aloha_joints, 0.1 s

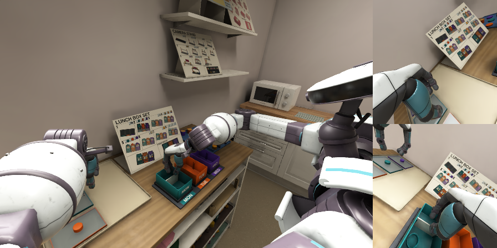R joints 108 23 -84 121 43 -97 89, 625 107 102, 3 1 -100, 100 6 3, 11, tips 21 42 153, 34 73 154, 9 74 154. L joints 136 72 -108 102 90 -50 7, 754 410 155, 0 0 -100, -92 39 0, 44, tips 22 -26 153, 34 -90 155, 9 -90 154. Torso joints 417. Base. Camera 178 552 628, 60 -69 -41, -73 -68 7
[2.366, 1.256, -1.887, 1.776, 1.571, -0.874, 0.129, 0.37, 0.022, -0.026, 0.153, 0.034, -0.090, 0.155, 0.009, -0.090, 0.154, 1.888, 0.400, -1.473, 2.112, 0.752, -1.688, 1.554, 0.09, 0.021, 0.042, 0.153, 0.034, 0.073, 0.154, 0.009, 0.074, 0.154, 0.417, 0.000, 0.000, 0.000]

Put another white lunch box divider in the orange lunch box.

[2.365, 1.254, -1.888, 1.777, 1.568, -0.873, 0.132, 0.37, 0.022, -0.026, 0.153, 0.034, -0.090, 0.154, 0.009, -0.090, 0.154, 1.902, 0.469, -1.454, 2.148, 0.784, -1.634, 1.477, 0.14, 0.021, 0.040, 0.153, 0.034, 0.076, 0.154, 0.009, 0.077, 0.154, 0.418, 0.000, 0.000, 0.000]
